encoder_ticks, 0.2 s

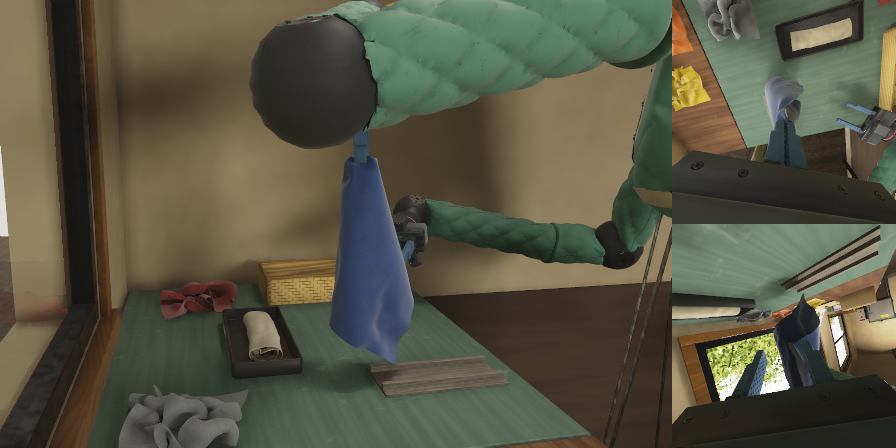R joints 21 23 -38 101 97 -70 -68, 621 72 161, -25 92 -30, -97 -25 3, 49. L joints 60 62 -58 134 83 -103 -92, 559 276 387, 0 0 -100, 36 -93 0, 2. Torso joints 824. Base. Camera -20 1178 467, 56 -81 -18, -82 -57 1
2284,2305,1613,3199,3148,1249,1279,49,2732,2756,1390,3567,2994,876,998,2,824,0,0,2048

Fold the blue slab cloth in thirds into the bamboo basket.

2285,2287,1618,3167,3179,1235,1236,50,2749,2750,1375,3569,3000,879,995,4,822,0,0,2048
